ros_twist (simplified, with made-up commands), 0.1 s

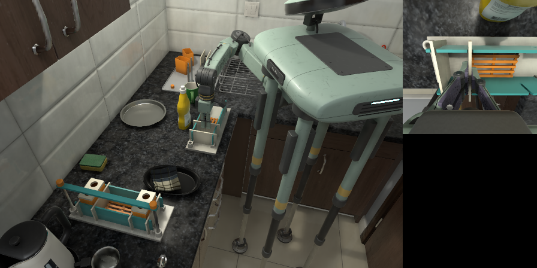R 276 332 80, 0 0 -100, 88 -47 0, 4. Base. Camera -719 579 907, 74 -17 -65, -22 -98 0

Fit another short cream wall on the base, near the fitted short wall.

twist: {linear: {x: 0.001, y: 0.000, z: -0.028}, angular: {x: 0.00, y: 0.00, z: 0.00}}
gripper: {position: 0.000}
cmd_vel: {linear: {x: 0.000, y: 0.000}, angular: {z: 0.00}}
